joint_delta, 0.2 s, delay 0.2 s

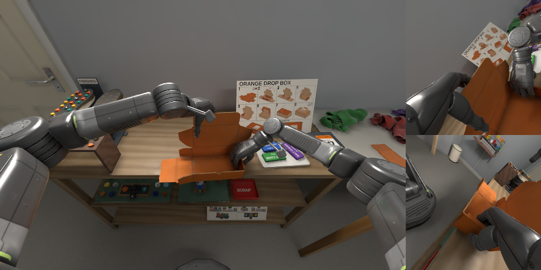R joints 67 37 -79 68 112 -68 -79, 505 -168 828, 0 2 -100, -14 99 2, 3, tips 15 41 122, 20 59 125, 4 59 125, -12 59 120, -28 58 109. L joints 86 29 -80 102 50 -60 49, 543 -8 1039, 21 -13 -97, -83 51 -24, 96, tips 16 12 123, 21 -106 124, 4 -106 126, -12 -107 122, -28 -105 102. Torso joints 312. Base. Head 0 42. Camera 89 -1 1408, 72 0 -69, 0 -100 0

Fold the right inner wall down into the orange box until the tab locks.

R500501500502498500503497t503529484i500475488m500490495r500499499l500499500 L500501500503500499501500t500500500i501501500l500500500 B500500500
